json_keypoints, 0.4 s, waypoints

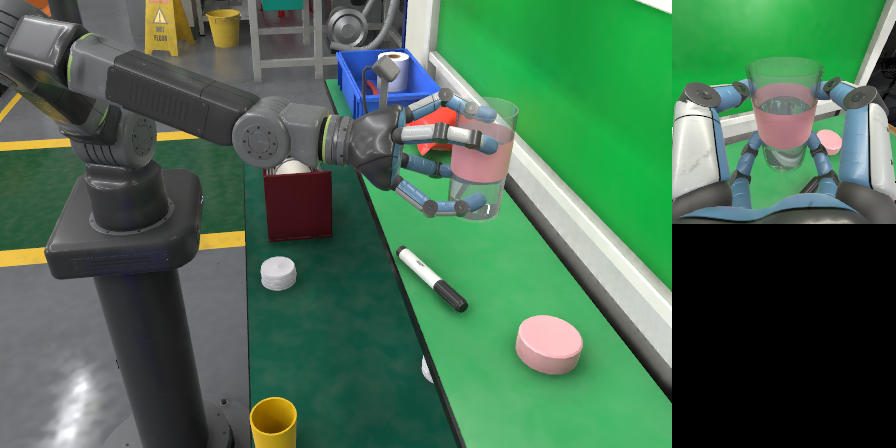R 531 -467 1156, 94 -35 -4, -27 -65 -71, 85, tips 0 -52 146, 49 2 146, 2 49 146, -48 -2 146. Camera 283 -1043 1460, 12 83 -54, 99 -14 0
{"arm": {"points": [418.0, -425.3, 1160.9, 544.8, -432.6, 1192.7, 516.2, -500.8, 1118.7], "thumb": [0.0, -51.7, 146.3], "index": [49.4, 2.3, 146.2], "middle": [1.9, 48.9, 146.3], "ring": [-48.3, -1.5, 146.3]}}

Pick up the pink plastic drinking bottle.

{"arm": {"points": [319.0, -437.5, 1125.0, 442.8, -457.3, 1151.3, 414.8, -513.7, 1087.3], "thumb": [0.0, -40.8, 144.8], "index": [34.5, -9.8, 143.2], "middle": [-6.1, 33.0, 143.3], "ring": [-32.3, 6.1, 143.3]}}
